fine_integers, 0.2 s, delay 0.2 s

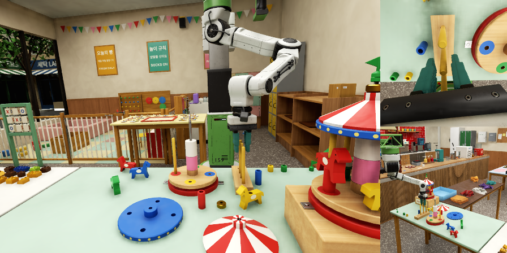R 741 79 147, 0 0 -100, 18 -98 0, 30. Base. Camera 1475 7 382, -97 -15 -20, -15 99 -5
74102,7899,14739,-31292,-2787,55,2969,0,0,0

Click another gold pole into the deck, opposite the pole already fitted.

74091,7929,13249,-31279,-2789,78,149,-3,0,1
